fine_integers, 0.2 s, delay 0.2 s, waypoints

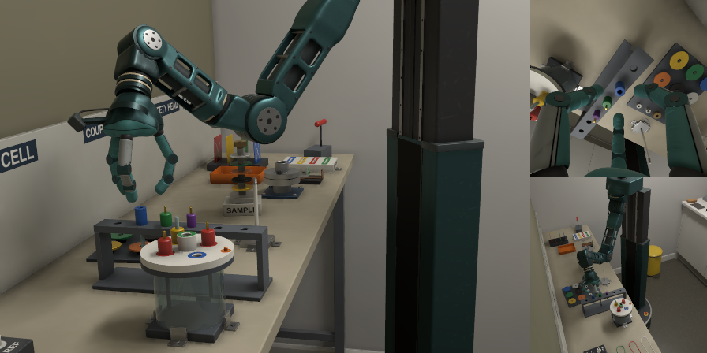R 522 168 173, 0 1 -100, -36 -93 -1, 54, tips 0 -35 153, 30 17 153, -30 18 153. Base. Camera 556 1210 423, -23 -95 -23, -97 25 -3
52204,16807,17324,-30805,5744,-5,5355,0,-3520,15257,3017,1742,15256,-3047,1759,15272,0,0,0

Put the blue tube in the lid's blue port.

52240,16603,16985,-30863,5818,-41,5064,0,-3225,15256,2770,1597,15253,-2793,1628,15269,51,0,-6
